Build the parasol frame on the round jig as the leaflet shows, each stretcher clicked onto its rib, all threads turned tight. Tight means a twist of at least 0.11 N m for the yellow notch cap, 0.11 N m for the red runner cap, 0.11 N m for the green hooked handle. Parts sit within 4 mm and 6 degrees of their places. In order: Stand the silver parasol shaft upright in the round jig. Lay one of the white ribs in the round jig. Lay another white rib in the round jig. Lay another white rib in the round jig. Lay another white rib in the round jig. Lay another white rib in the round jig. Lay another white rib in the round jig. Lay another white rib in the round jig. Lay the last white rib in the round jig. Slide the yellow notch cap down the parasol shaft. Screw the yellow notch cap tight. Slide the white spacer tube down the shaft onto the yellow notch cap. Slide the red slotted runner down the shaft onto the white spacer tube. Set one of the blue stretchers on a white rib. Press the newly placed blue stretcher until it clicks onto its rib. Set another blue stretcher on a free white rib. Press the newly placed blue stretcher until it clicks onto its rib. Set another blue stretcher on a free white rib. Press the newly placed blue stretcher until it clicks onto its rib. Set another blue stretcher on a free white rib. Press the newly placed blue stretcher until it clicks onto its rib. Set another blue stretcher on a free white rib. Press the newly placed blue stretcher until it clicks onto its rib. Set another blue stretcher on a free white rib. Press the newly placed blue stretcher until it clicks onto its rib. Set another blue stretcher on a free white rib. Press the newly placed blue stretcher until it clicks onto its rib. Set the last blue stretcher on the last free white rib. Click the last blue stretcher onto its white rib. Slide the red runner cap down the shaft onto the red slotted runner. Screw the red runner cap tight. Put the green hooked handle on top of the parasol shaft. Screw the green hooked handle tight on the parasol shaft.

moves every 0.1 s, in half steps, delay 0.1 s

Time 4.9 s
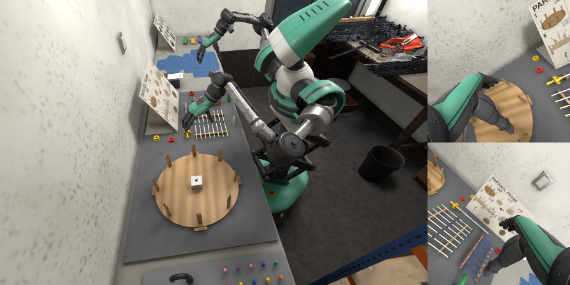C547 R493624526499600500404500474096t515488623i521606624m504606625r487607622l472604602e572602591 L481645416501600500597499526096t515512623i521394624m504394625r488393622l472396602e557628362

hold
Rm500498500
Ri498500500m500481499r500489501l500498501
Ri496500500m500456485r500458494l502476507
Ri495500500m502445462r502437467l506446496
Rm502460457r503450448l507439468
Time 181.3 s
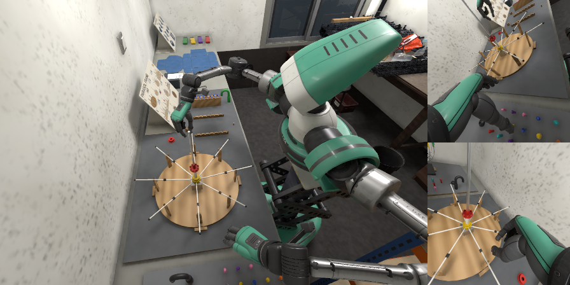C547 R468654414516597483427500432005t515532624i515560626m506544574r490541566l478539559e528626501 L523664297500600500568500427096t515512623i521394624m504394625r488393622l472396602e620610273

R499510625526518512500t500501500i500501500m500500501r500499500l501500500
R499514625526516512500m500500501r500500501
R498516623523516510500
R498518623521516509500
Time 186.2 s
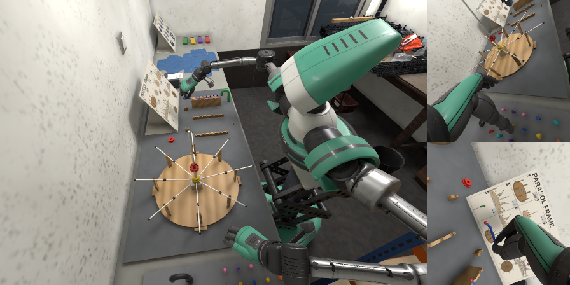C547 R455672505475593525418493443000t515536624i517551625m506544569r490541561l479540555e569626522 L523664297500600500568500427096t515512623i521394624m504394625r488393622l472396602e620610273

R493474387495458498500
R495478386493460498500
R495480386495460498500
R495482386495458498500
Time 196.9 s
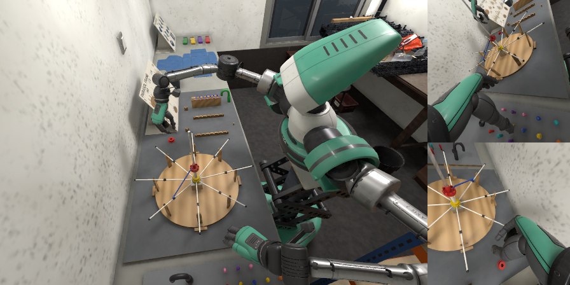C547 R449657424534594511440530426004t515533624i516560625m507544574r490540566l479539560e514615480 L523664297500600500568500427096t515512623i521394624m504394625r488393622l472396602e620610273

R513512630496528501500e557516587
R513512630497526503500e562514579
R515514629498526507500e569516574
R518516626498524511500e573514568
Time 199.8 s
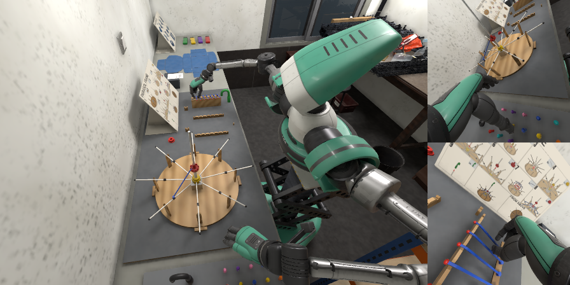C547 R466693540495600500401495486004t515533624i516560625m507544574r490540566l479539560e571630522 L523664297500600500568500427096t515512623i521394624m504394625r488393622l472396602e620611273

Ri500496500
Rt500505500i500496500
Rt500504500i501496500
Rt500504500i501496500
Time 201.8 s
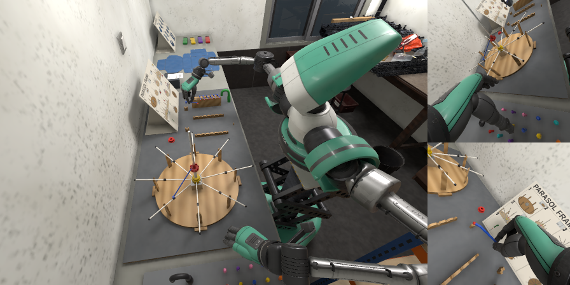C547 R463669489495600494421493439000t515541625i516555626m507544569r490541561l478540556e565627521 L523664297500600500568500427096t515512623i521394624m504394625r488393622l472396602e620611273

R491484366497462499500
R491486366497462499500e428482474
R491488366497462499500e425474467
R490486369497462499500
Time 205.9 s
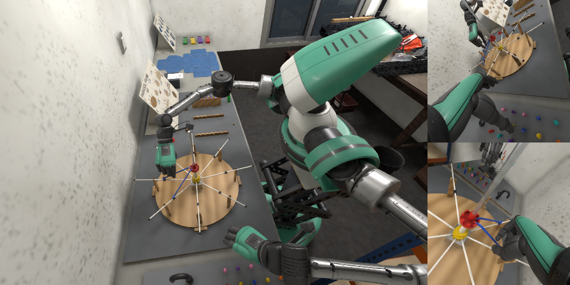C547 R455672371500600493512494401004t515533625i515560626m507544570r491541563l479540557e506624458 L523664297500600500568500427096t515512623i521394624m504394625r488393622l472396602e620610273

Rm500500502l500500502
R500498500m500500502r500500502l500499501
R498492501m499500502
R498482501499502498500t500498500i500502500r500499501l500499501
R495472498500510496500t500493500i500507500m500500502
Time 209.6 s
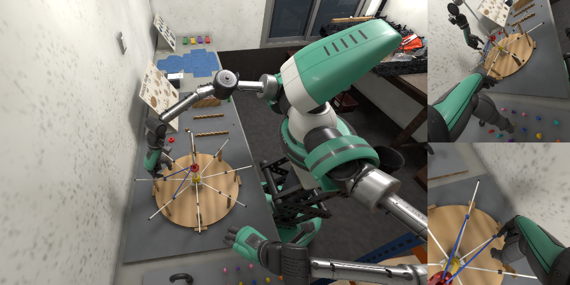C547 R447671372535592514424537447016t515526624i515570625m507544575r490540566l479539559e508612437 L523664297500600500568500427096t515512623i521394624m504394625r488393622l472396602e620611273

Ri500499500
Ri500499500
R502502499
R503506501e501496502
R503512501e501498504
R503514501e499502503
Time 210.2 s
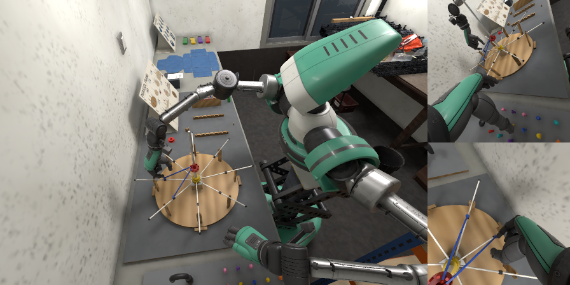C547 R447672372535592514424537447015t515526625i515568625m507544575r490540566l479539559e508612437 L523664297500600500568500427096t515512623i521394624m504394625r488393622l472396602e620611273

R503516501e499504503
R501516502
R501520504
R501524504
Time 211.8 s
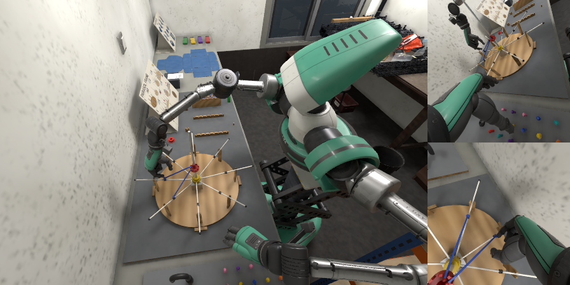C547 R447671372535593514424537447016t515526624i515569626m507544575r490540566l479539559e508611438 L523664297500600500568500427096t515512623i521394624m504394625r488393622l472396602e620611273

R501496502t500498500i500501500
R506480504496502500500
R512460510488504502500
R532436522475506503500e508448593
R553422533464508505500e520440630
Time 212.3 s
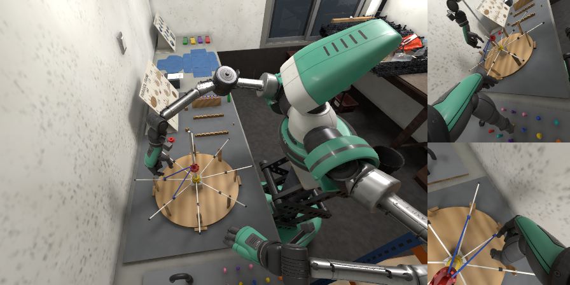C547 R448667372535593510423535447018t515524625i515570626m507544575r490540566l479539559e508608442 L523664297500600500568500427096t515512623i521394624m504394625r488393622l472396602e620611273

R571426539456508508500e535454654
R581444538455506511500e545472645
R579472527461504509500
R570496516469502508500
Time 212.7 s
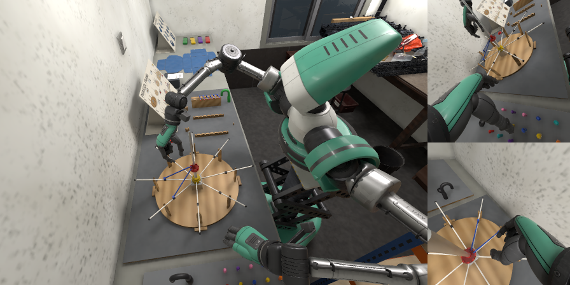C547 R462653379528594481418513444018t515524625i515570626m507544575r490540566l479539559e516598471 L523664298500600500568500427096t515512623i521394624m504394625r488393622l472396602e620611273

R556518500481500505500
R541530484490498502500
R526534477
R517534478
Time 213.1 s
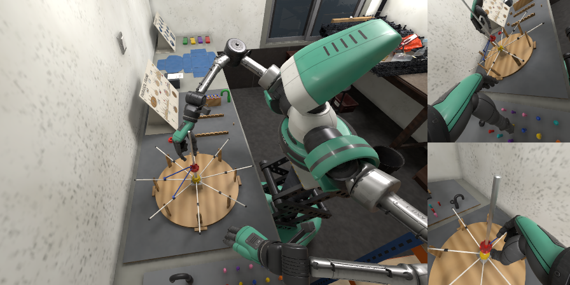C547 R474655378523591466418500443018t515524625i515570626m507544575r490540566l479539559e521599483 L523664297500600500568500427096t515512623i521394624m504394625r488393622l472396602e620611273

R513526484
R509518490t500503500i500496500e498492488
R505510496t500506500i500494500
R501502497i500494500
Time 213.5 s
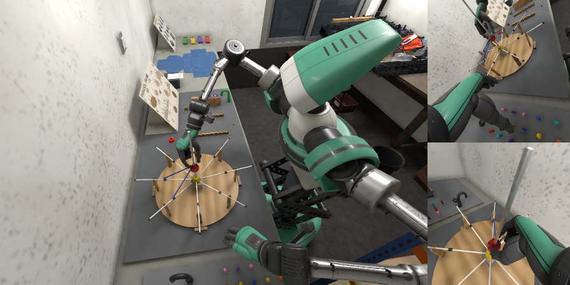C547 R476661375524591466418500443017t515525625i515569626m507544575r490540566l479539559e519599481 L523664297500600500568500427096t515512623i521394624m504394625r488393622l472396602e620611273

Rt500505500i500494500
Rt500504500i501494500
Rt500505500i501493500
Rt500505500i501493500
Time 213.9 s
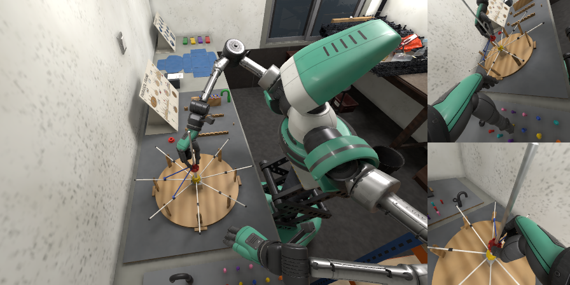C547 R477661374524591466418500443006t515531625i515561626m507544575r490540566l479539559e519598480 L523664297500600500568500427096t515512623i521394624m504394625r488393622l472396602e620611273

Rt500505500i501493500
Rt500503499i500495498m500500499
Rt500507497i501491496m500500497r500501498l500500498
Rt501510497i502491496r500500497
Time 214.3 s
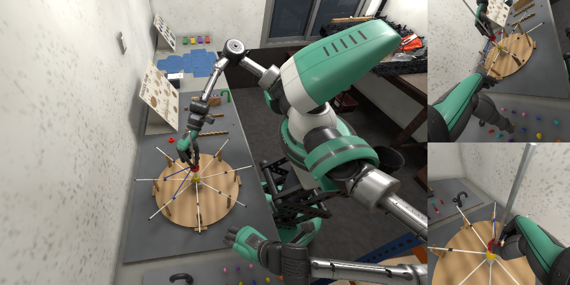C547 R477661374524591466418500443002t515533625i516557627m506544574r490540566l479539559e519598480 L523664297500600500568500427096t515512623i521394624m504394625r488393622l472396602e620611273

R500500500500496500500t501511497i502490497m500500497r500500497l501500497
R500500500498490501500m500500497r500500497
R500500500498486501500m500500497r500500497l501501498
R499500498500482500500m500500497r500500497l500500498
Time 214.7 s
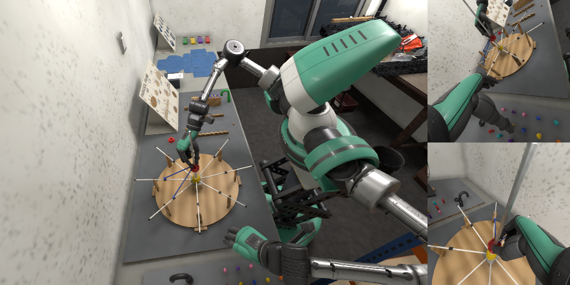C547 R477661374525591466420500440001t515534624i517557626m507544571r490540562l479539556e519600481 L523664297500600500568500427096t515512623i521394624m504394625r488393622l472396602e620611273

R497500499500480500500
R497500499500480500500m500500497r500501497l500500498
R499500498500484500500
R501500497500488500500m500500497r500501498l500501498
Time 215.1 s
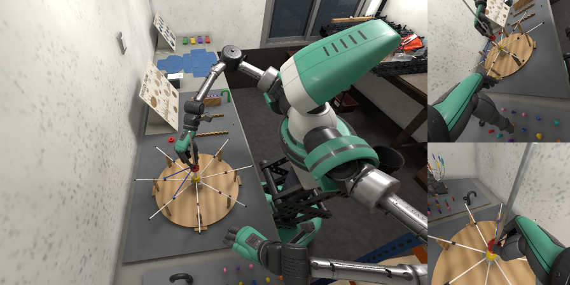C547 R476661374529591470429500429001t515534624i517557626m507544567r490540559l479539554e517606481 L523664297500600500568500427096t515512623i521394624m504394625r488393622l472396602e620611273

hold
Rt502509497m500501497r500501498
Rl500501499
hold
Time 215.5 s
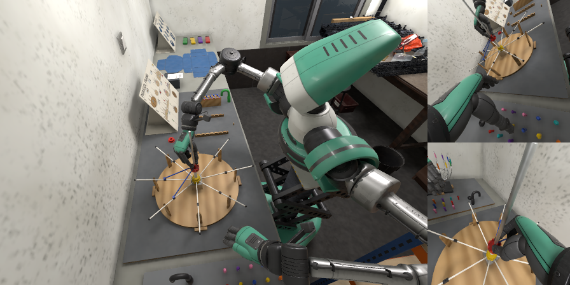C547 R476661374531591472433500426001t515534624i517557626m507544564r490541557l478540552e516608481 L523664297500600500568500427096t515512623i521394624m504394625r488393622l472396602e620611273

Rt501507498i501492497r500501500
Rt500503499i500497499r500500501
Rt500499500i500501500m500500501l500499501
Rt500499500i500502500r500499500
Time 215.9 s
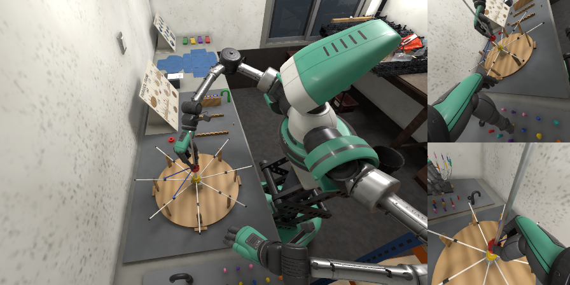C547 R476661374531591472433500426002t515534624i516557626m507545563r490542557l478541551e516608481 L523664297500600500568500427096t515512623i521394624m504394625r488393622l472396602e620611273

Rt500498500i500502500
Rt500498500i500502500
Rt500495500i499506500m500499501r500500501l501500501
Rt500493500i499509499m500501503r500499502l501498502
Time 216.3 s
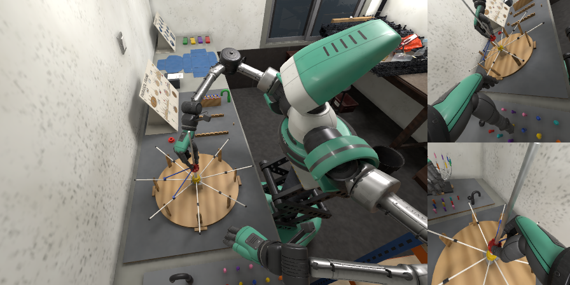C547 R476661374531591472433500426006t515531624i516560626m507545564r490541557l478540552e516608481 L523664297500600500568500427096t515512623i521394624m504394625r488393622l472396602e620611273

Rt500496500i499507499m500499506r500499506l501499505
Rt500499500m500499504r500499504
Ri499500500m500497505r500500503l500500503
Rm500499504r500500502l500500502
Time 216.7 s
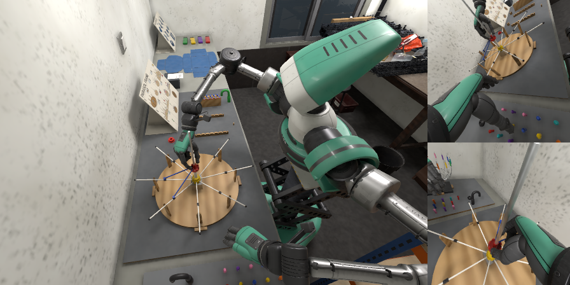C547 R476661374531591472433500426014t515526624i515567625m507544569r491540562l479539557e516608481 L523664297500600500568500427096t515512623i521394624m504394625r488393622l472396602e620611273

Rm499500504
Rr500500502l500500502
Rm500501502r500500502
Rt500503500i500497500r499500502
Rt500505500i501495500
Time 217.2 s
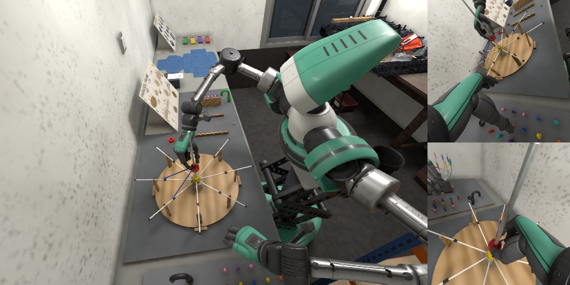C547 R476661374531591472433500426013t515527624i515567625m506543574r491540565l478539559e516608481 L523664297500600500568500427096t515512623i521394624m504394625r488393622l472396602e620611273

Rt500505500i501495500
Rt500505500i501495500
Rt500504500i500495500
Rt500504500i500495500
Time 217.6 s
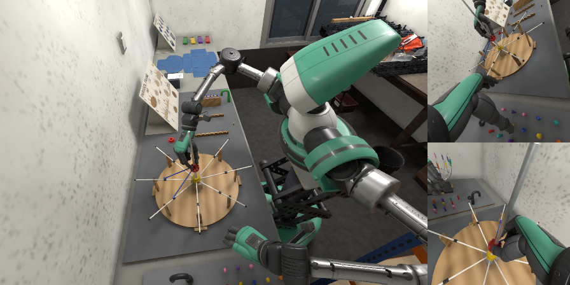C547 R476661374531591472433500426005t515533624i516561626m507544574r490540566l478539560e516608481 L523664297500600500568500427096t515512623i521394624m504394625r488393622l472396602e620611273

Rt500505500i500495500
Rt500503499i500497499
Rt500507497i501493497m500500498r500501498l501500498
Ri501493497m500500497r500500497
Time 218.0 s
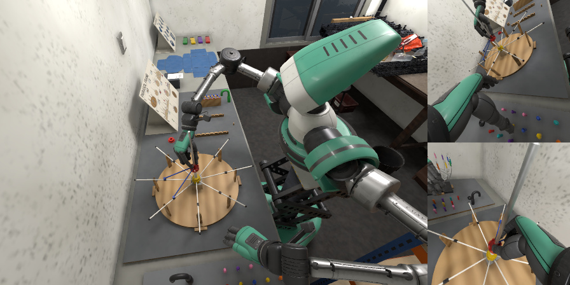C547 R476661374531591472433500426002t515534625i516558626m507544574r490540566l478539559e516608481 L523664297500600500568500427096t515512623i521394624m504394625r488393622l472396602e620611273

Rt500508498i501492498m500500497l501501497
R501500502500504500500t501508498m500500497r500500497
R501500502500510500500m500500497r500500497l501500498
R501500502500516500500m500500497l500500498
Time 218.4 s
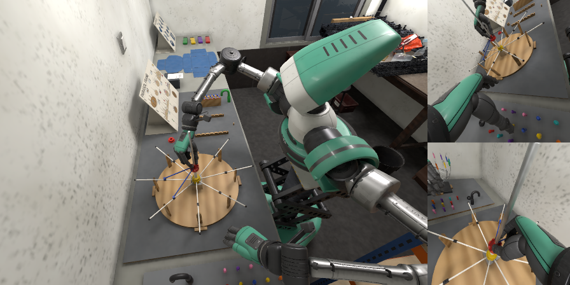C547 R476661374530591471431500427001t515535624i516558626m507544570r490540562l479540556e516607481 L523664297500600500568500427096t515512623i521394624m504394625r488393622l472396602e620611273

R503500501500518500500m500500497r500501497l500500498
R503500503500520500500e512466498
R503500503500520500500m500500497r500501498l500501498
R503498501500518500500
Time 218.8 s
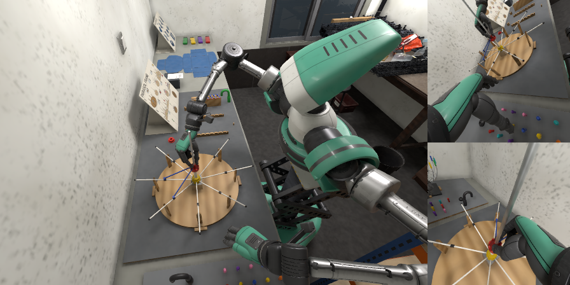C547 R477661374526591467422499437001t515535624i516558626m507544567r490541559l479540554e518602481 L523664297500600500568500427096t515512623i521394624m504394625r488393622l472396602e620611273

R503500501500514500500t501506499i501494498r500501499
Rt500502499i500498499m500500501r500500501l500500501
Rt500499500i500501500l500499501
Rt500499500i500501500
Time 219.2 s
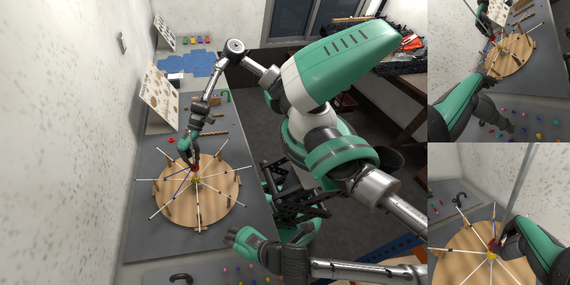C547 R477662375523591465417499444002t515534624i516558626m507544566r490541559l478541553e520598481 L523664297500600500568500427096t515512623i521394624m504394625r488393622l472396602e620611273

Rt500498500i500502500
Rt500498500i500502500
Rt500495500i499507500m500500502r500500501l501500501
Rt500494500i499507500m500499503r500499503l501500502
Rm500499504r500499504
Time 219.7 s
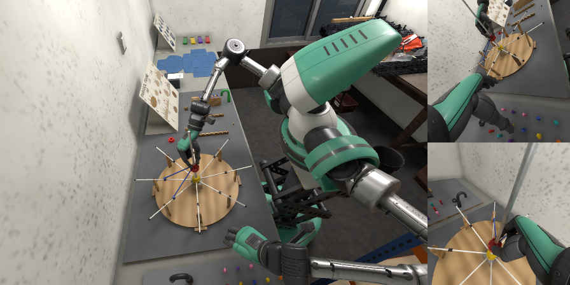C547 R477662375523591465417499444007t515531624i516562626m507544567r490541559l478540554e520598480 L523664297500600500568500427096t515512623i521394624m504394625r488393622l472396602e620610273

Rt500498500m500499504r500500504l500500502
Rr500501503l500500502
Rm499500502r500500502
Rm499500502r500500502l500500502
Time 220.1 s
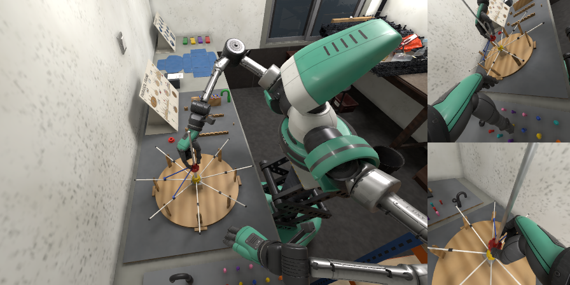C547 R477662374523591465417499444013t515527624i515567626m507543572r490541564l478540557e520598480 L523664297500600500568500427096t515512623i521394624m504394625r488393622l472396602e620610273

hold
Rm500501501
Rm500501501l501500501
hold
R498498501
R496490506
R492480512500502500500
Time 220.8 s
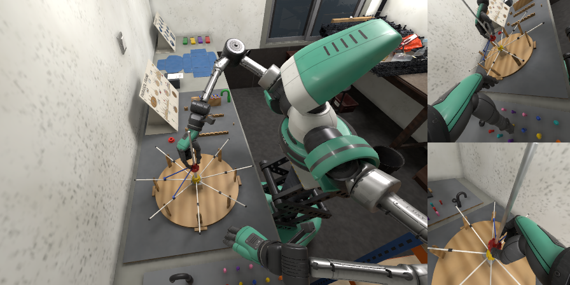C547 R477661375523591465417499444014t515527624i515567626m506544574r490541566l479540559e520598480 L523664297500600500568500427096t515512623i521394624m504394625r488393622l472396602e620610273

R487468522
R482460532t500503500i500495500
R484460553t500505500i500493500e522508541
R487466578t500505500e534510555
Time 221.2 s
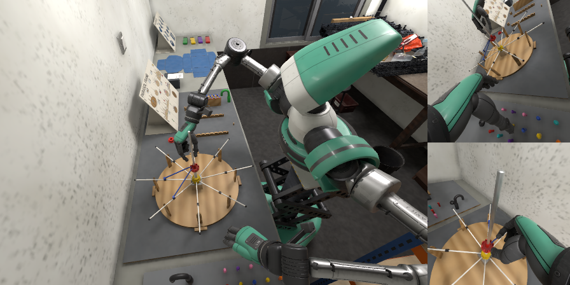C547 R474654380523591465417499445011t515528624i515565626m506544574r490541566l479540559e522599484 L523664297500600500568500427096t515512623i521394624m504394625r488393622l472396602e620610273

R494478603503502501500t501502500i501496499
R503492619503504501500t501507498i501492497m500500498r500500498l500500499
R504502627505508502500t500502500i500500499m500499500r500499500l500499500
R503508630508510503500m500500501e571540573
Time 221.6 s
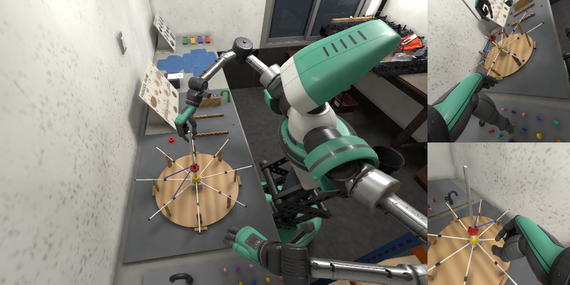C547 R473651403521591465415499447001t516535624i516557624m506544573r490540565l479540559e531603499 L523664297500600500568500427096t515512623i521394624m504394625r488393622l472396602e620611273

R502512628508510503500i499504502m500500501r500500501l500500501e574540564
R502514628508510503500i500502501
R502520628510510503500
R500518629510512503500
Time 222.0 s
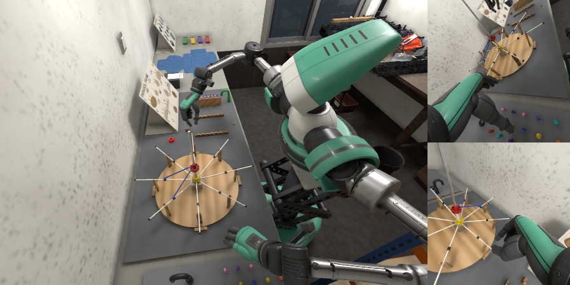C547 R473653430515594468411499454004t515534624i516560626m506544575r490540566l479539560e547613513 L523664297500600500568500427096t515512623i521394624m504394625r488393622l472396602e620611273

R500520629510512503500
R500522629510512505500
R498524629512512504500
R498526629512512504500
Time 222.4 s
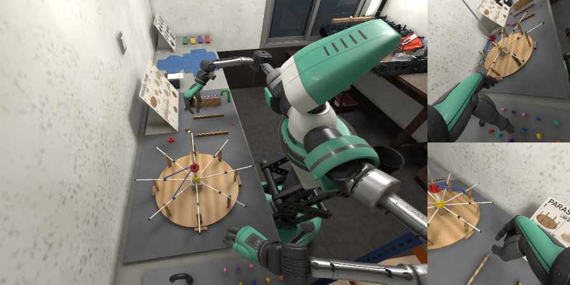C547 R473658457510596473408498461004t515534624i516560625m506544574r490540566l479539560e562626520 L523664297500600500568500427096t515512623i521394624m504394625r488393622l472396602e620611273

R497528627513510506500
R499530627513510506500
R499530627513512506500
R501532624513512506500e532528499
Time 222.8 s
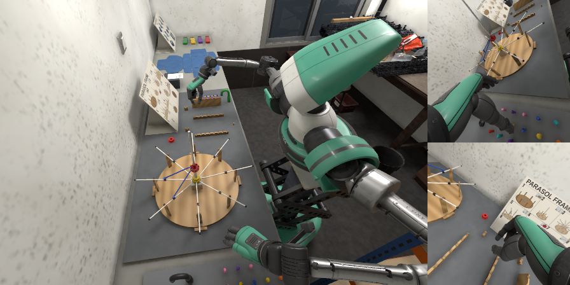C547 R473664485504598480405498469004t515534624i516560625m506544574r490540566l479539560e572635522 L523664297500600500568500427096t515512623i521394624m504394625r488393622l472396602e620611273

R500536622515512505500e523524498
R499538620515512505500e523518498
R499542620513512506500e516512498
R498548618513512506500e510510498
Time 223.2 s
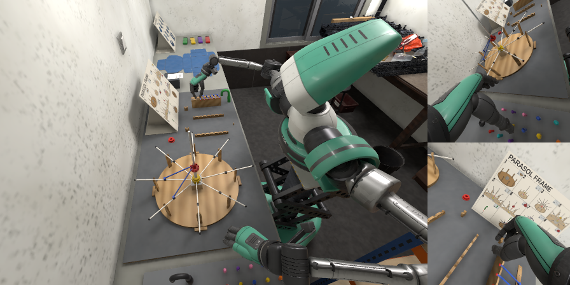C547 R473672511499599489403496477004t515534624i516560625m506544574r490540566l479539560e578639521 L523664297500600500568500427096t515512623i521394624m504394625r488393622l472396602e620611273

R499554614513512506500e504508499
R500560607512512504500
R501556585510508503500
R500548562507504502500
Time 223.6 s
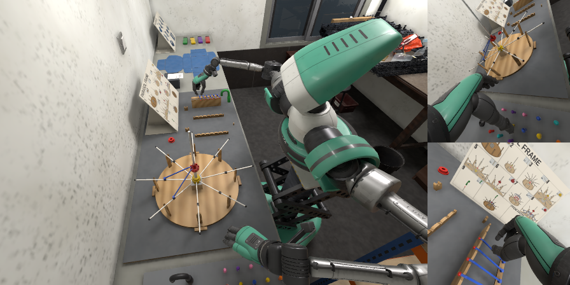C547 R473684535495600497401495485004t515534624i516560625m506544574r490540566l479539560e579641521 L523664297500600500568500427096t515512623i521394624m504394625r488393622l472396602e620610273

R498526533
R500508511503502501500
R500500500
hold
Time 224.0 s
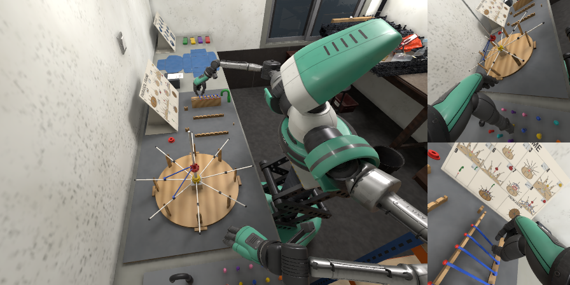C547 R473689541495600500401495486004t515534624i516560625m506544574r490540566l479539560e578640521 L523664297500600500568500427096t515512623i521394624m504394625r488393622l472396602e620610273

R500500500
R500506500
R500512500
R500518500498500501500
